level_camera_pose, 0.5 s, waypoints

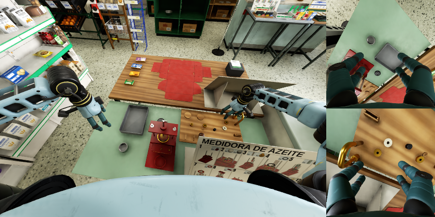R 438 617 365, 0 100 0, -95 -1 -32, 74, tips 19 -44 131, 19 46 131, -19 46 132, -19 -45 131. L -276 434 230, 0 100 0, -51 0 86, 72, tips 19 44 131, 19 -44 131, -19 -44 131, -19 44 131. Base. Camera 730, 0 84 55, 100 0 0
R610654341500600500405499468074t500500500i500500500m500500500r500500500 L431608307500600500449500586072t500500500i500500500m500500500r500500500 B500500500

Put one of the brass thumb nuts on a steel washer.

R611671341500600500406500467044t500515500i500486500m500486500r500515500
